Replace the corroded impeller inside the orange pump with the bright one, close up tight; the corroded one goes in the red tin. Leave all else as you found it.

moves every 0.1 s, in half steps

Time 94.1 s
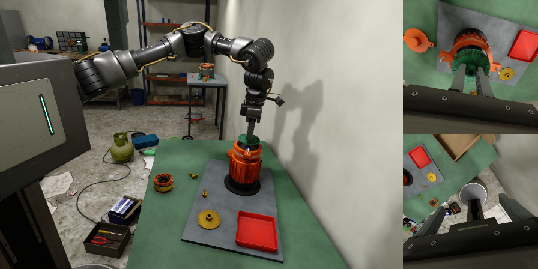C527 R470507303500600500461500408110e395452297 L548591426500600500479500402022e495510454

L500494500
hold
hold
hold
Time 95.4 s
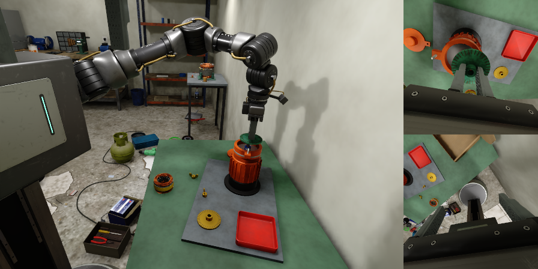C527 R471507303500600500461500408110e395452297 L548587418500600500479500402022e496508450

L502496376e522480415
L501500369e525492407
L502504367e524500402
L501512369e522512401
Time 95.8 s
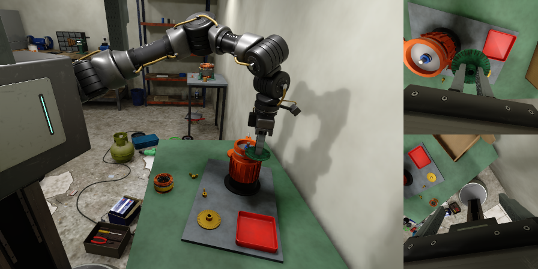C527 R471507303500600500461500408110e395451297 L549587396500600500479500402022e501505432

L502532376e522524401
L502556386e520538407
L503584405e520556423
L502604426e521574436
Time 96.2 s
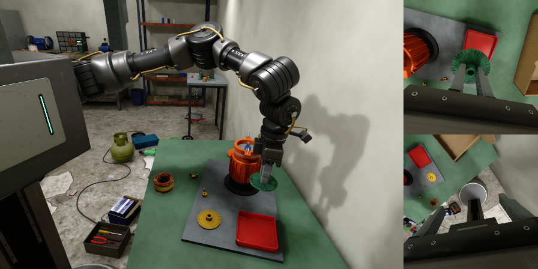C527 R470507303500600500461500408110e395451297 L549600371500600500479500402022e505512414

L502616452e519584458
L501620468e515580469
L499614483e512578481
L499600490
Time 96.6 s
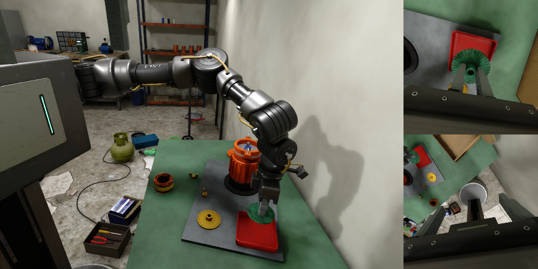C527 R471507303500600500461500408110e395451297 L549622365500600500479500402022e508528406

L501578498
L500556500
L499530502
hold
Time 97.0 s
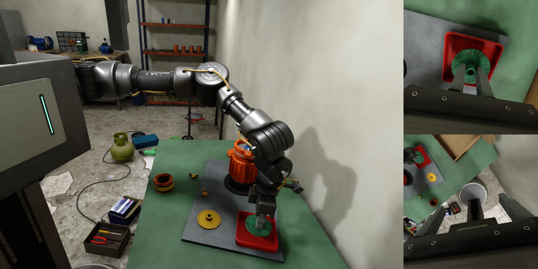C527 R471507303500600500461500408110e395451297 L549633365500600500479500402022e509537404

L499498502
hold
L500498500
L500506500
L498518499
